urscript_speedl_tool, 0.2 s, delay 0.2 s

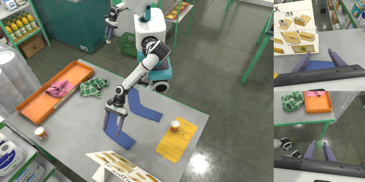R -307 1017 1493, -36 88 -32, -67 0 74, 35. L -192 1014 552, -30 77 -57, -88 0 47, 80. Base. Camera 1172, -3 76 65, 100 4 0

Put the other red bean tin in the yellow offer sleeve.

speedl(in_tool([0.000, 0.000, 0.000, 0.00, 0.00, 0.00]), a=5) # right
rq_move(255) # right
speedl(in_tool([0.000, 0.000, 0.000, 0.00, 0.00, 0.00]), a=5) # left
rq_move(95) # left
set_base([0.077, -0.004, -0.56])
